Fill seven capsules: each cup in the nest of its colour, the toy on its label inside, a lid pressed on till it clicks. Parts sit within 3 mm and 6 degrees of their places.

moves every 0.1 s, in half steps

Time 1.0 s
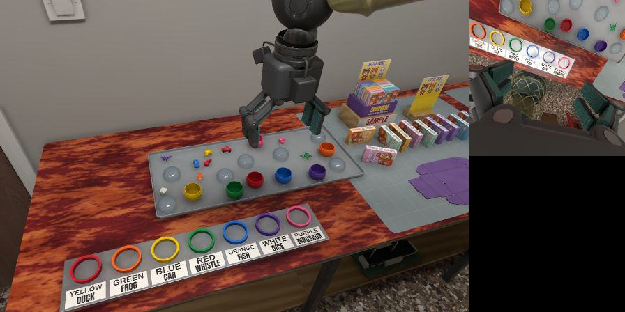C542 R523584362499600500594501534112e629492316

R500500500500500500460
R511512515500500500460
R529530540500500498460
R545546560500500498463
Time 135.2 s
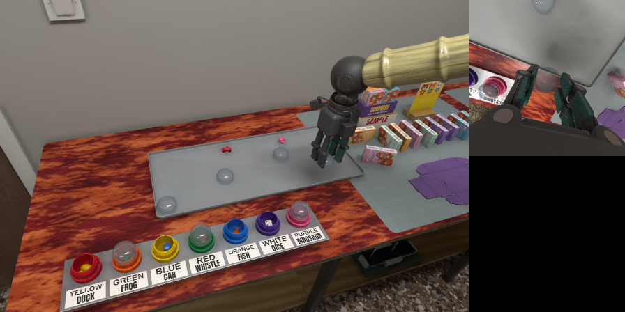C542 R564633402500600500593500537041e652525337

R420500421e458474502
R420500421e454472501
R420498421e450472502
R423498420e446472503
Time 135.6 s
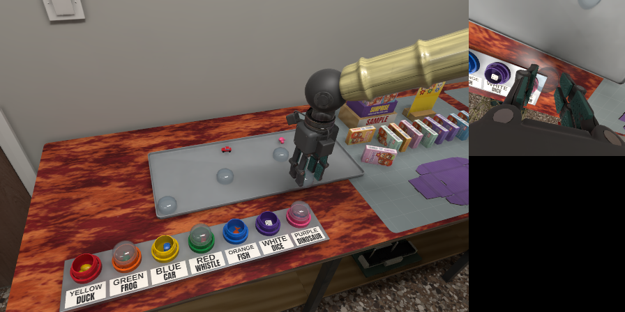C542 R546633385500600500593500537041e642518338

R422500422e442474503
R422504422e437476504
R424514424e433482506
R430524432e432486508
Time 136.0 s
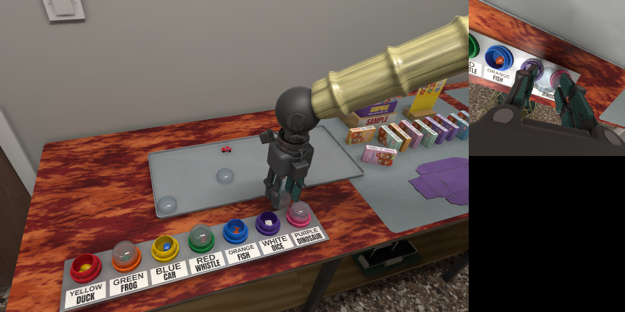C542 R530635368500600500593499537041e628512339

R452534453e446498512
R477536478e466508512
R494524492e487510509
hold
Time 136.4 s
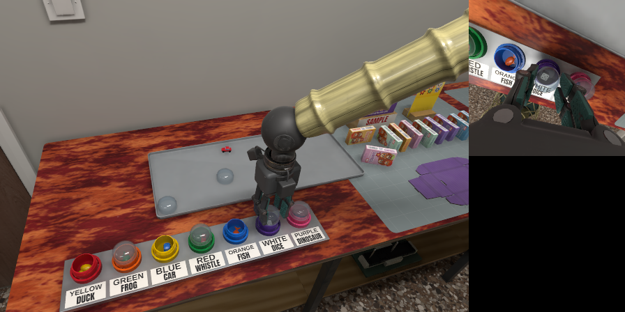C542 R525641364500600500593500537041e619513341

hold
hold
hold
R500512502
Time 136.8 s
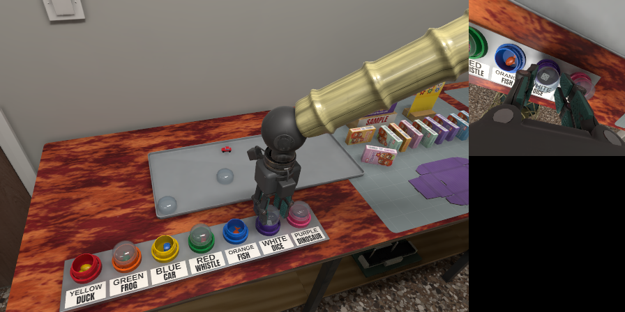C542 R525641364500600500593500537041e619513341

R498524500
R498528500
R500528500
R500530500
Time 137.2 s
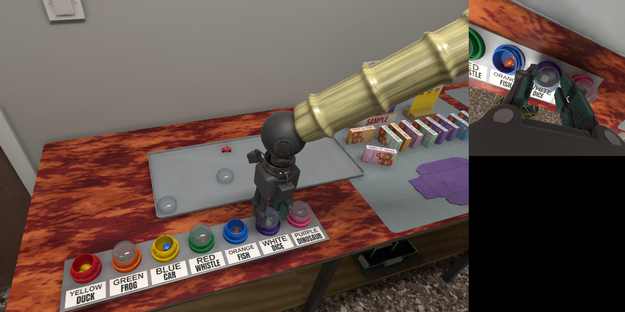C542 R524643364499600501593501537043e617513342

hold
R502528500499500496490
hold
hold
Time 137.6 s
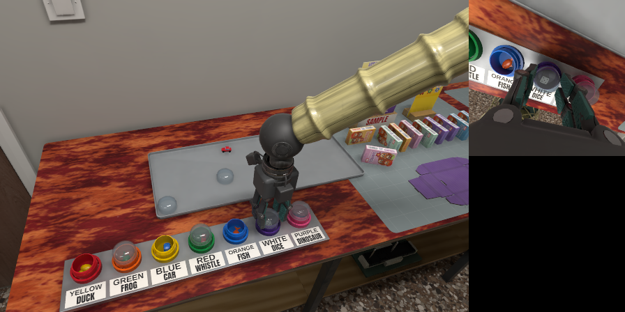C542 R524644364500600501593499537044e616513342

hold
R500498498e509506504
R498482500e515498497
R498480500
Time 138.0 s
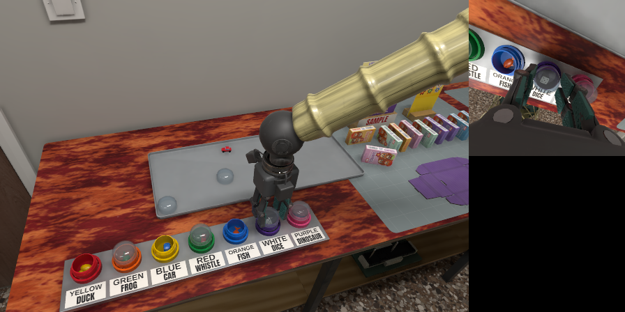C542 R524642364500600500593500537045e618514342

hold
hold
hold
hold
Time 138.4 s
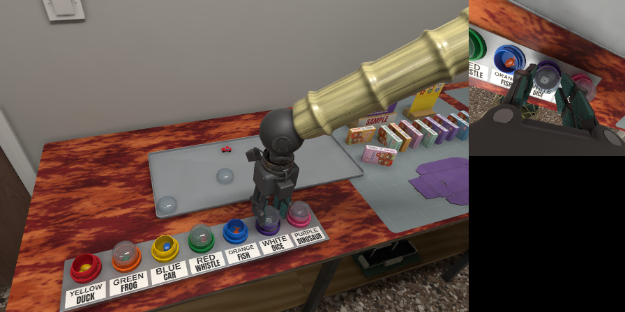C542 R524642364500600500593500537045e618513341

R500498500
R500498500
hold
R500498500
hold
